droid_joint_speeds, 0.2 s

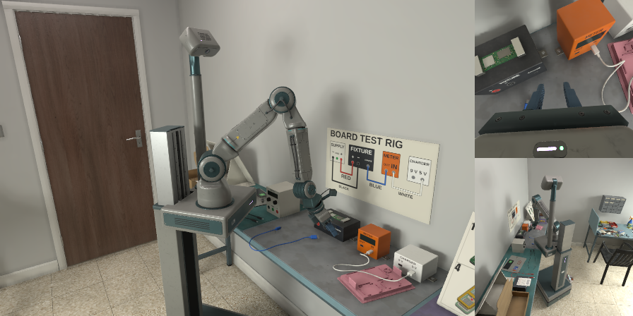R joints -23 44 -18 130 133 33 28, 527 111 77, 44 30 -85, 55 -84 -1, 38. Torso joints 598. Base. Camera 647 -1090 701, -39 89 -26, 92 39 -4

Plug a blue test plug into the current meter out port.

[-0.75, -0.06, -0.17, 0.55, 1.26, 0.10, -0.17, 0.65, 0.000, 0.000, 0.000, 0.00]
